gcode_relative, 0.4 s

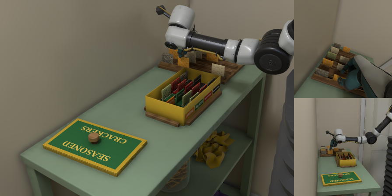R 504 -535 79, 29 -16 -94, -36 -93 5, 5, tips 16 33 124, 16 61 126, 7 43 74, -10 40 66, -22 39 60. Base. Camera 186 629 589, 33 -80 -50, -93 -35 -5

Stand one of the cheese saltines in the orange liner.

G91 G1 X0.6 Y0.1 Z-11.1 A0.0 B0.0 C0.0 S4.6
